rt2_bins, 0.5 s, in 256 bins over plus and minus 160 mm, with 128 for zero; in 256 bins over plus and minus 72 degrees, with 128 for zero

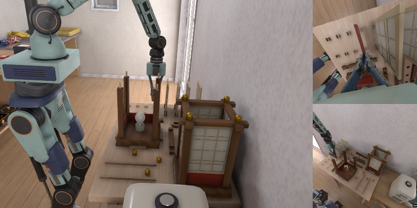R 467 189 100, 0 -12 -99, 100 0 0, 5. Base. Camera 473 -1001 601, 0 91 -41, 100 2 4

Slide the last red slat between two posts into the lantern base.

0 121 118 232 127 127 120 255 128 128 128
